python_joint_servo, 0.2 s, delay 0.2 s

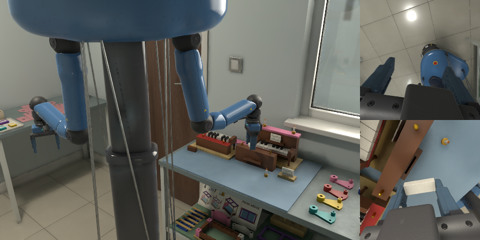R joints 61 6 95 0 -102 31, 272 -560 877, 0 0 -100, -100 2 0, 55. L joints 44 -5 112 0 -107 -27, 310 440 899, 0 0 -100, 30 -95 0, 94. Torso joints 765. Base. Camera -1088 -81 1563, 93 -8 -37, -9 -100 -1
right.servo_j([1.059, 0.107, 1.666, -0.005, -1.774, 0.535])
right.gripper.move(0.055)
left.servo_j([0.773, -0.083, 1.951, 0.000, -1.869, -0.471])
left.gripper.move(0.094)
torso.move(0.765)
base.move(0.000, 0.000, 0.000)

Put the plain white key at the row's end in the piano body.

right.servo_j([0.751, 0.168, 1.659, 0.002, -1.822, 1.121])
right.gripper.move(0.048)
